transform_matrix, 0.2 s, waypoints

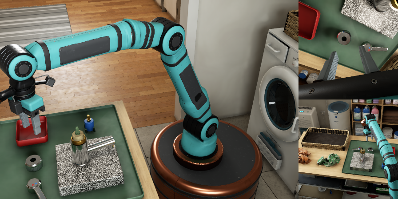R 861 86 1028, 1 0 -100, -34 94 -1, 45. Camera 1025 987 1712, -46 -69 -57, -83 55 1
matrix: -0.940 -0.342 0.006 0.861 -0.342 0.940 -0.005 0.086 -0.004 -0.006 -1.000 1.028; gripper: 0.045

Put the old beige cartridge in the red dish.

matrix: -0.991 -0.131 0.003 0.830 -0.131 0.991 -0.006 0.110 -0.003 -0.007 -1.000 1.064; gripper: 0.040
